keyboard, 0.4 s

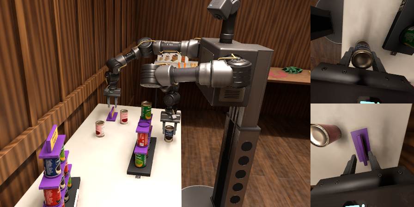R -253 664 1580, 1 100 0, -100 1 1, 36. L 120 696 1304, 0 100 0, -100 0 9, 52. Base. Camera 750, 2 37 93, 100 -6 0

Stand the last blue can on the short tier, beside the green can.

L> a2 r17 s8 x10
